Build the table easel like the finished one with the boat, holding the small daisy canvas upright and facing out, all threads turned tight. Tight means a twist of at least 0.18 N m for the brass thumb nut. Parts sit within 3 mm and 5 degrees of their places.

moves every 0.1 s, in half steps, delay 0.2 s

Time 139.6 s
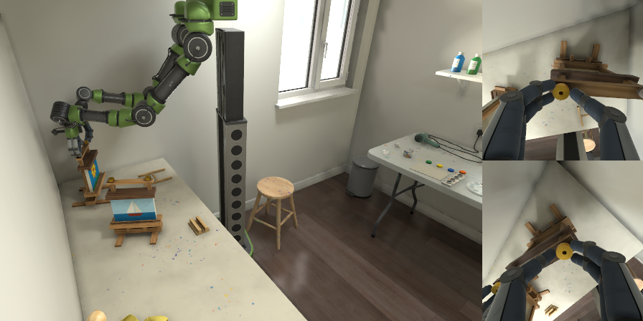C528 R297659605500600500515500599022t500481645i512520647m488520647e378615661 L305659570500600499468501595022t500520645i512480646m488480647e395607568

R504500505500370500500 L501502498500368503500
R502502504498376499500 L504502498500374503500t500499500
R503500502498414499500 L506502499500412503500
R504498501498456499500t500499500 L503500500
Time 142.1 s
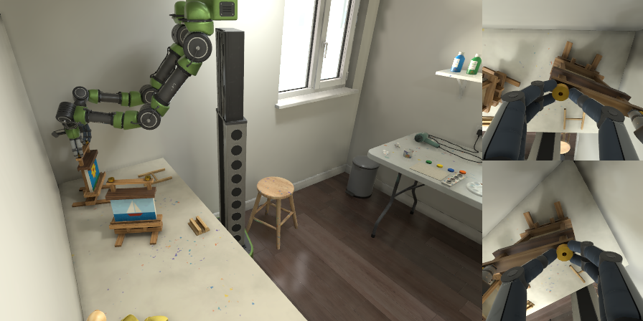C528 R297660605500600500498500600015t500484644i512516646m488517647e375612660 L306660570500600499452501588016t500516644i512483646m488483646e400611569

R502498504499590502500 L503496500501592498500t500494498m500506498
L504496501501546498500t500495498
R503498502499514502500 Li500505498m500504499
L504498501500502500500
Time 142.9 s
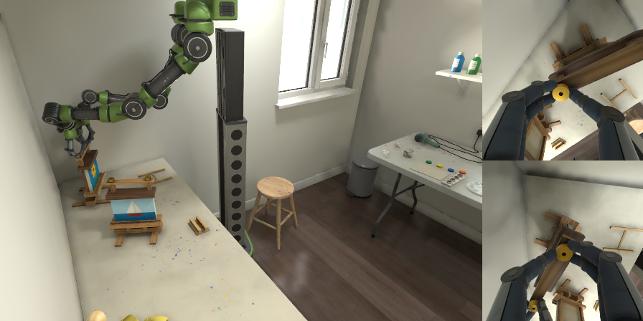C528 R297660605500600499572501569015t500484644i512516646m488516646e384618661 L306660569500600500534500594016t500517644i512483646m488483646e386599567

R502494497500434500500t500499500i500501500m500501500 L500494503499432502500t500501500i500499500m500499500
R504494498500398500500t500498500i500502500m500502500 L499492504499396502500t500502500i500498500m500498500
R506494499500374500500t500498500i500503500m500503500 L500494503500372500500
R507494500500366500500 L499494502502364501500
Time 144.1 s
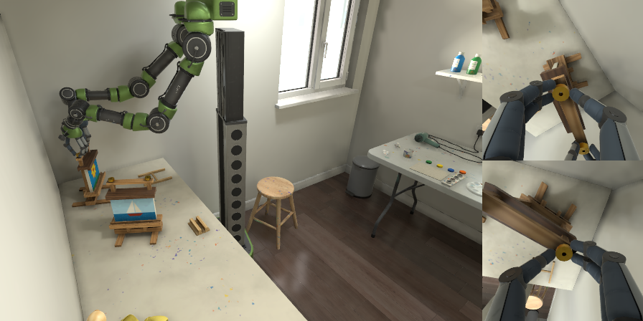C528 R298660605500600499420500560022t500481645i512520647m488520647e363600654 L305660569500600500401500516021t500519645i512481646m488480646e408618574

Rt500498500
Rt500504500i500495500m500495500 Lt500498501i500504500m500503501
Lt500497501m500504501
R502498501500502500500i500495500m500495500 L503496502500502500500i500504500
R503498500500506500500t500503499i500497499m500497499 L502496501500508500500t500499499i500501499m500501499
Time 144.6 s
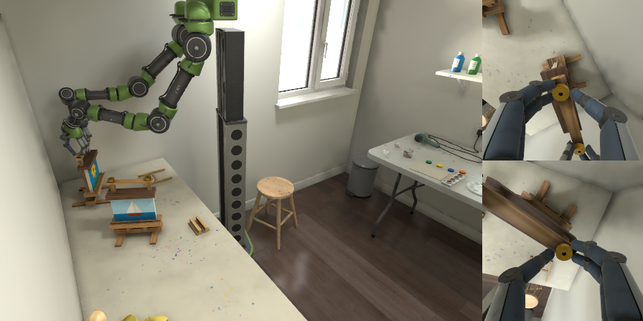C528 R298660605500600499419500558024t500479645i512520647m488520647e362599654 L305660569499600500401499513021t500520645i512481646m488481646e409618574

R506498499500518500500t500507497i500495498m500495498 L500496503500518500500t500496498i500503498m500503498
R504498498500556500500t500510496i500493497m500493497 L500496503498556499500t500494497i500505498m500504498
R502496497500596500500 L501496506498598499500
R501496498500624500500t500510496i500492497m500491497 L504496505500628500500t500494498i500506499m500505499
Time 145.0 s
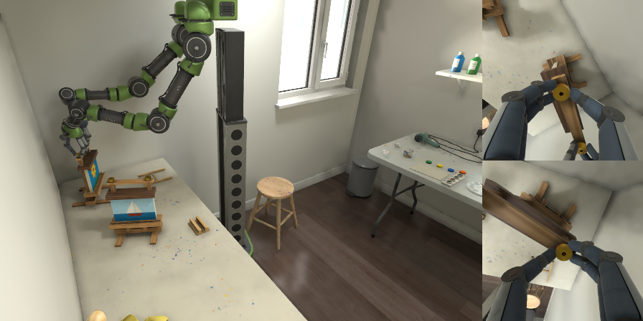C528 R298660605500600500421500562017t500483645i512517647m488517647e362600654 L305660569499600500402499517018t500518645i512483646m488483646e408618574

R500496497499636502500 L504496505502638501500m500505498
R500496497499638502500t500509497 L507496505502642501500i500507498m500506498
R498496499497638500500 L507496505502642501500t500494498
R499496502497638500500 L506496502500642500500i500508497m500506498
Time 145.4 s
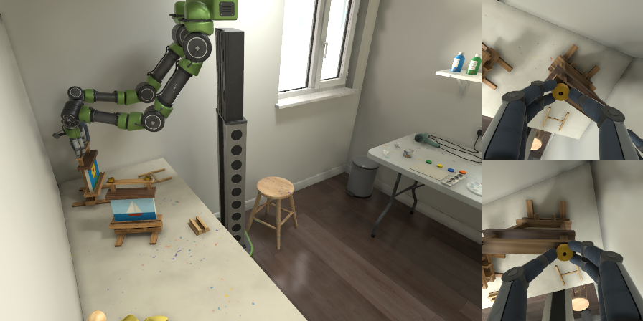C528 R297660605500600501476499597015t500484645i512517646m488517646e372610659 L305660570500600499434501575016t500516644i512483646m488483646e402614570

R500498503497630500500 L504498498500632500500t500493498m500507498
R502498504498590503500 L503496500501592498500t500492497i500508497
L504496501
R503496502500514503500
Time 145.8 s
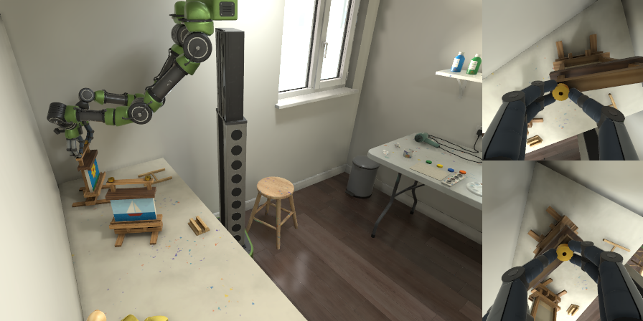C528 R297660605501600500557500582015t500484645i512516646m488517646e382617661 L306660569499600499514501599016t500516644i512483646m488484646e390603567

L504498501500502500500
hold
hold
hold
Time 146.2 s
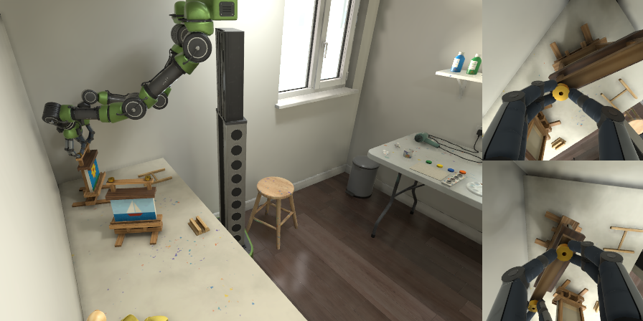C528 R297660605499600499572501570015t500484645i512516646m488516646e384618661 L306660569500600500534500594015t500516644i512484646m488484646e386599567

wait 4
R503496500500488500500t500505499i500496499m500496499 L503496502500488500500t500496499i500504499m500504499
R501494498500470500500t500501500i500499500m500499500 L502496504500470500500t500501500i500501500m500501500
R502494497501434498500t500499500i500502500m500502500 L502494504499432502500t500502500i500498500m500499500
R504492498501400498500t500497500i500503500m500503500 L502492504499398502500t500502500i500497500m500497500
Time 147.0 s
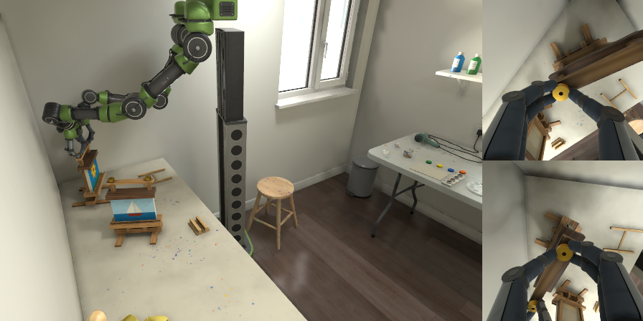C528 R297660605499600499571501571016t500484645i512516646m488516646e384618661 L306660569500600500532500595016t500516644i512484646m488484646e386599567

R506492499500374500500 L500494503502372501500
R507494500499366502500m500502500 L499494502502364501500
R507498500499366502500 L497498500502364501500
R506500502500368500500 L497500500502366501500
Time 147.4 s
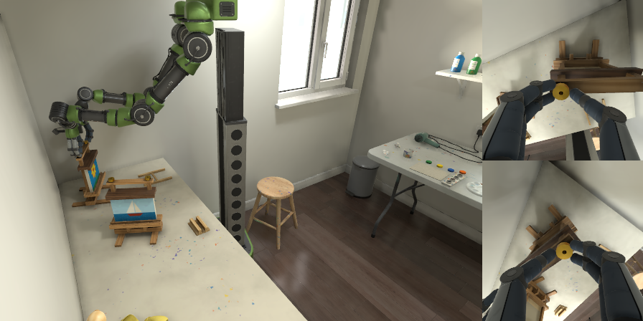C528 R297659605500600501525499597022t500481645i512520647m488519647e378615661 L306659570500600499479501598021t500519645i512481646m488481647e395608568

R504500505498368499500i500500499 L500502497500366503500
R502502504498376499500t500499500i500499500 L502502497500374503500
R503500502498414499500i500501500 L504502498500414503500
Rt500498500 L504500501500456503500
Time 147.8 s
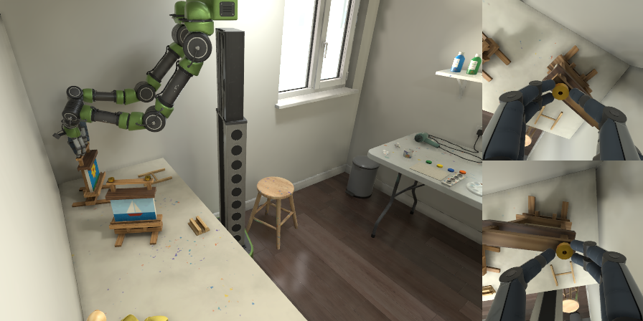C528 R298659605499600500446499584023t500480645i512520646m488520647e368606657 L305660569501600500413501550022t500519645i512480646m488480647e405616572

R503498502500488500500 Lt500501500
Lm500499500
Lt500502501i500499500
Rt500504500i500496500m500495500 Lt500498501i500504500m500504500
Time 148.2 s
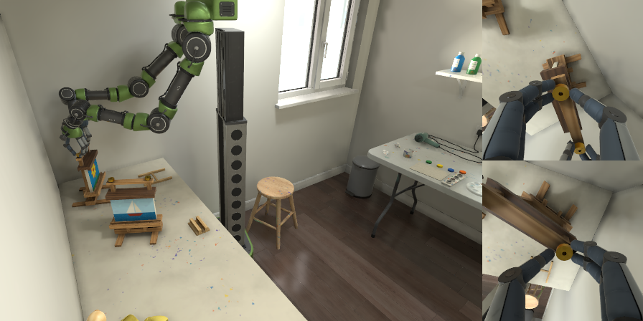C528 R298660605500600499419500558025t500479646i512521647m488520647e362600654 L305660569499600500401499513022t500519645i512480646m488480647e409618574

Rt500505500i500495500 Lt500497501m500505500
R502500501500502500500t500505500 L500498500498502499500t500496500i500504500m500505500
R503498502500506500500t500501499i500500499m500499499 L500496500500508500500t500498499i500501499m500501499
R504498501500518500500t500504498i500498499m500496498 L499496502500518500500t500495497i500503498m500503498
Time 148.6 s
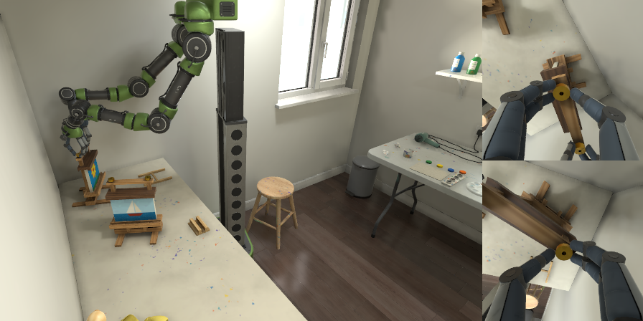C528 R298660605500600499419500558020t500481646i512518647m488518647e362600654 L305660569499600500401499513020t500519646i512482647m488482647e409618574

R504498498500556500500t500506497i500496498m500494497 L500498503500556500500t500493497i500505498m500504498
R502496497500596500500m500495498 L501496506498598499500m500505498
R501496498500624500500t500506498m500494498 L504496505500628500500t500494498i500506498m500506498
R500496497498636499500i500496499m500495499 L505494506500638500500
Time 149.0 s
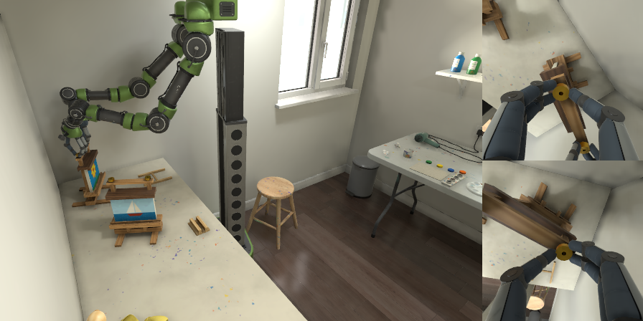C528 R298660605500600500427500568017t500483645i512517646m488517646e364602655 L305660569500600500403500526017t500517644i512482646m488483646e408617574

R498496499497638500500i500495499m500494499 L507496505502642501500i500507498
R498496499497638500500 L507496505502642501500t500494498
R500498503499638502500 L504496501502640501500m500507498
R502498504499630502500t500507498i500494498m500492497 L504496498500632500500t500492498i500508498
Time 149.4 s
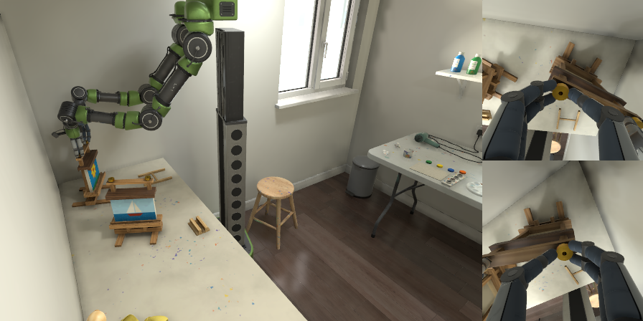C528 R297660605500600500498500600016t500484644i512517646m488517646e375613660 L306660570500600499452501588016t500516644i512483646m488483646e400611569

R502498504499590502500t500508497i500493498 L504496498501592498500
L504496501501546498500t500492497m500507498
R502498501t500505498i500496498m500495498
Ri500497499 L503498502500502500500
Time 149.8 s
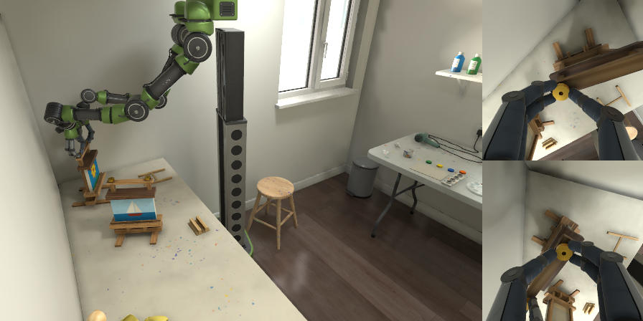C528 R297660605500600500568500574016t500483645i512516646m488516646e384618661 L306660569499600499528501596015t500516645i512483646m488484646e387600567

hold
hold
R503498500500490500500t500504499i500497499m500496499 L503496502500488500500t500494498i500506498m500505498
R501496498500472500500t500501500i500499500m500499500 L503496502500470500500t500498499i500502499m500502499
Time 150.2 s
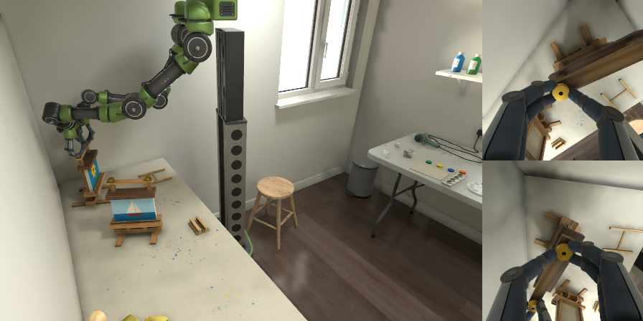C528 R297660605500600500571500570016t500483645i512517646m488516646e384618661 L306660569500600500534500594015t500516645i512483646m488484646e386599567

R501494498500434500500t500499500i500501500m500501500 L500494503500432500500t500501500i500499500m500499500
R504494498500398500500t500498500i500502500m500502500 L500492503499396502500t500502500i500498500m500498500
R506494499500374500500t500498500i500502500m500502500 L499494502500372500500t500502500i500497500m500498500
R507494500499366502500 L499494502502364501500i500498500
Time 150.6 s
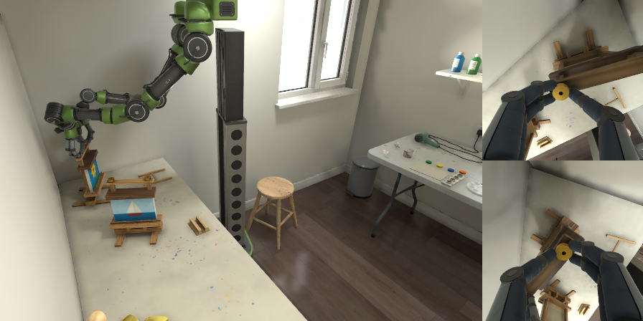C528 R297660605500600500552500585019t500482645i512518646m488517646e382617661 L306660570500600500508500600018t500518645i512482646m488482646e389602567

R507496500497366500500 L497496500502364501500
R506498502498368499500 L497500500500366503500
R503500502500368500500 L501502498500368503500
R502502504500376500500 L504504498500374503500
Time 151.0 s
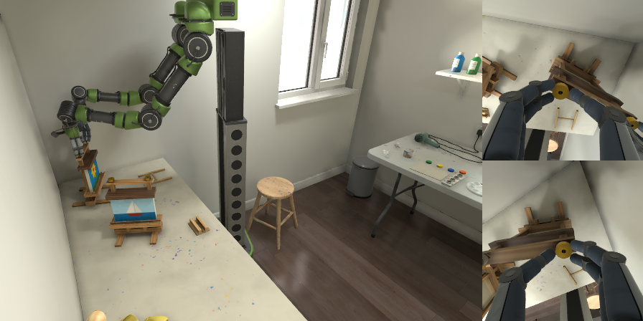C528 R298659605499600500474500597022t500480645i512520646m488518647e373611659 L305659569501600500432501574022t500519645i512480646m488480647e401612570

R503500502498414499500m500501500 L504502498500412503500
R503498502t500499500m500502500
R503498502500488500500i500501500
Rt500498500
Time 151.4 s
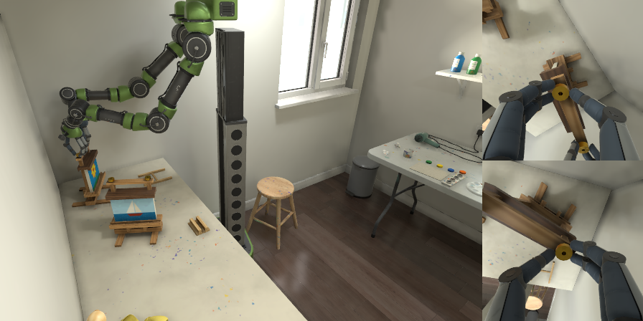C528 R298660605499600500422500563022t500480645i512520646m488519647e363601654 L305660569500600500402500519022t500519645i512480646m488480647e408618574

hold
L503498502500500500500
hold
R502500501 Lt500501500
Lt500502500m500499500
R502500501 L503498500
